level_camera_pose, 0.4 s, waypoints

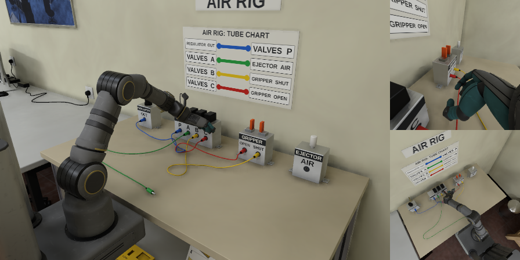R 41 490 1125, 42 78 46, 74 0 -67, 15, tips 14 20 91, 14 59 92, 5 37 62. Base. Camera 602, -1 40 92, 100 3 0
R510623531542578546574500433015t500500500i500500500m500500500 B500500500

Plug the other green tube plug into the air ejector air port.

R510623531542578546574500433016t500499499 B500440500
